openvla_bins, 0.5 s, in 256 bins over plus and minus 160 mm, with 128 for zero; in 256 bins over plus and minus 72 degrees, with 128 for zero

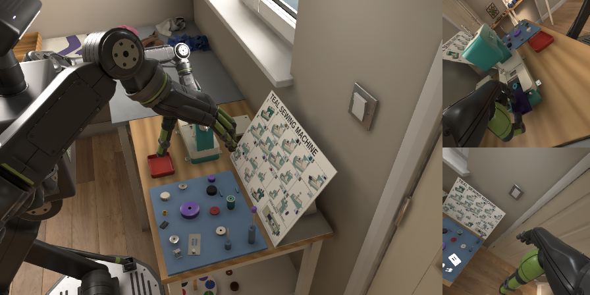R -47 -6 659, 1 77 64, 96 -20 22, 96, tips 15 -12 123, 21 106 124, 4 106 125, -13 107 122, -28 104 102. L -134 -165 1545, 3 75 66, -38 -60 70, 12, tips 18 -28 107, 18 -65 108, 7 -44 71, -10 -41 62, -22 -40 57. Base. Camera 930, -1 -77 -64

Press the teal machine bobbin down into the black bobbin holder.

128 128 128 128 128 128 255 128 128 128 128 128 128 128 128 128 128 128 128 128 128 128 127 115 119 128 128 128 28 128 128 128 128 128 128 128 129 129 127 127 129 129 128 129 128 128 128
